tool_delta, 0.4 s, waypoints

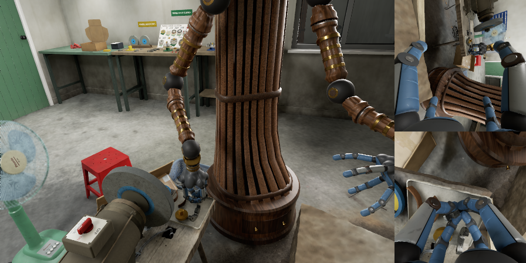R -45 827 920, 4 100 3, 59 0 -81, 13, tips 0 -17 175, 13 -9 174, -1 15 175, -14 9 175. L 541 616 733, -87 47 15, -49 -75 -45, 195, tips 0 110 179, 110 0 179, 0 -110 179, -110 0 179. Base. Camera 858, -2 45 89, 100 5 0

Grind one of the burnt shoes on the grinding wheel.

R499500505500500500487t496525482i476528481m518470475r527473478 L500500500500500500500 B500500500
